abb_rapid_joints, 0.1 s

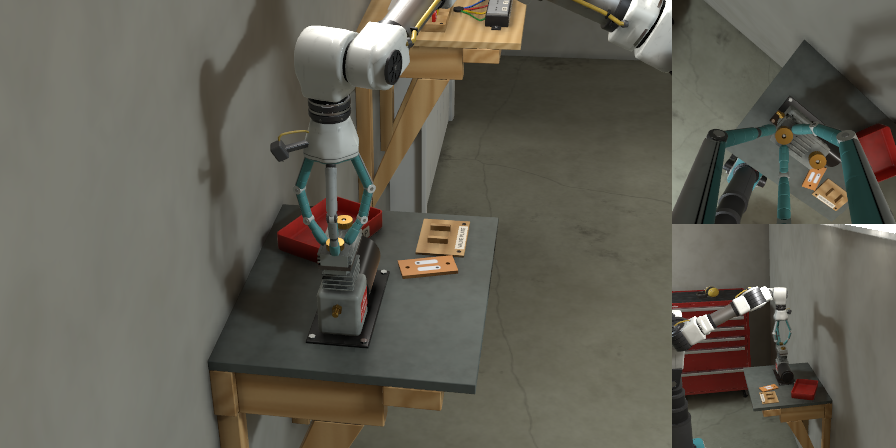R joints 123 11 -113 83 119 -78 154, 639 29 979, 0 0 -100, -1 -100 0, 29, tips 0 -21 200, 18 10 200, -18 10 200. Torso joints 279. Base. Camera 567 1456 1832, 4 -87 -50, -100 -3 -4
MoveAbsJ [122.9,10.8,-112.7,83.5,119.2,-77.7,154.4], vmax, fine, tool0;
g_MoveTo 28.8;
Set_thumb [0.0,-21.0,200.1];
Set_index [17.9,10.4,199.8];
Set_middle [-18.0,10.3,199.8];
Set_torso [278.6];
Set_base [0.0,0.0,0.0];

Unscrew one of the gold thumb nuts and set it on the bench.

MoveAbsJ [122.2,11.0,-111.9,83.4,118.4,-78.1,149.6], vmax, fine, tool0;
g_MoveTo 20.9;
Set_thumb [0.0,-17.6,199.5];
Set_index [13.9,8.4,198.8];
Set_middle [-14.0,8.3,198.8];
